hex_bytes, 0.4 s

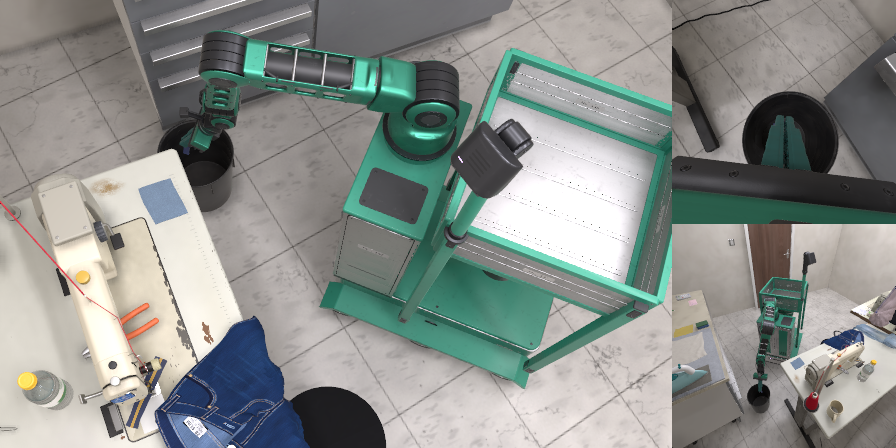R -310 1975 992, -49 86 11, 23 0 97, 3. Camera 2373, 7 93 35, 100 -7 0

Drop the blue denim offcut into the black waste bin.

66C879A9A7E77F382FFE1
